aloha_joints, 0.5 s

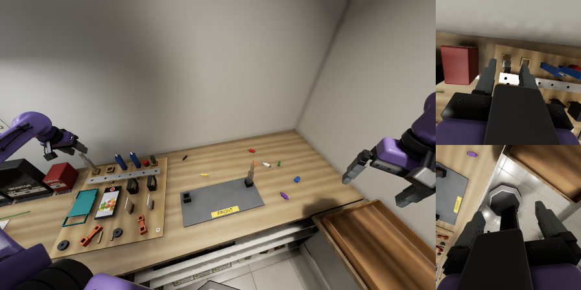R joints 157 63 47 115 80 120 -158, 406 -288 357, 0 0 -100, -34 -94 0, 94. L joints 139 79 25 54 -51 -73 12, 468 753 174, 31 14 -94, 40 -91 0, 44. Torso joints 821. Base. Camera 130 19 682, 71 17 -69, 23 -97 0
[2.427, 1.386, 0.442, 0.945, -0.883, -1.276, 0.212, 0.46, 2.738, 1.101, 0.824, 2.006, 1.402, 2.098, -2.758, 1.00, 0.821, 0.000, 0.000, 0.000]

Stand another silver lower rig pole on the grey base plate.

[2.132, 1.325, 0.443, 0.890, -0.722, -1.031, 0.053, 0.46, 2.739, 1.102, 0.824, 2.007, 1.402, 2.098, -2.759, 1.00, 0.821, 0.000, 0.000, 0.001]
